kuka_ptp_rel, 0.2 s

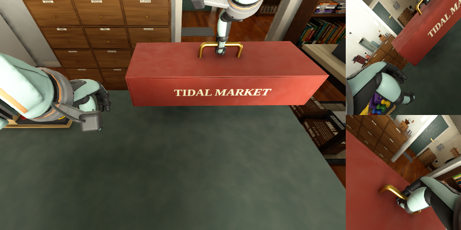R joints 141 56 -102 87 -116 86 -134, 658 -120 211, -1 0 -100, 99 -17 -1, 0, tips 12 38 102, 18 42 105, 4 37 103. L joints 101 72 -48 139 113 -122 128, 480 145 157, 8 0 -100, -100 1 -8, 35, tips 13 -15 104, 18 -63 106, 4 -63 106. Torso joints 93. Base. Head 0 28. Camera 268 -2 401, 66 0 -75, 0 -100 0

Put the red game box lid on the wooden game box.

R: PTP_REL {A1 -0.02, A2 0.06, A3 0.00, A4 0.03, A5 0.00, A6 -0.03, A7 0.00}
L: PTP_REL {A1 0.09, A2 -0.07, A3 -0.07, A4 -0.03, A5 0.03, A6 -0.06, A7 0.08}
L: GRIP(35.4)
SET_base({forward 0.0, left 39.5, turn_left -0.01})
